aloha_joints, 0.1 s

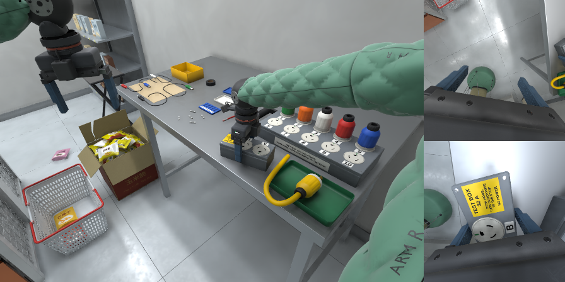R joints -51 131 33 92 115 -65 -29, 822 -478 880, 0 0 -100, 81 -59 0, 84. L joints 111 19 -87 93 110 -98 75, 728 -86 1142, 0 0 -100, 0 -100 0, 110. Torso joints 533. Camera 225 -347 1382, 80 -3 -60, -8 -99 -6
[1.940, 0.336, -1.525, 1.619, 1.922, -1.713, 1.317, 1.00, -0.893, 2.288, 0.570, 1.607, 2.012, -1.135, -0.498, 0.76, 0.533]

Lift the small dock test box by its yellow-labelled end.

[1.939, 0.335, -1.525, 1.618, 1.921, -1.713, 1.317, 1.00, -0.894, 2.288, 0.571, 1.607, 2.014, -1.136, -0.500, 0.59, 0.533]
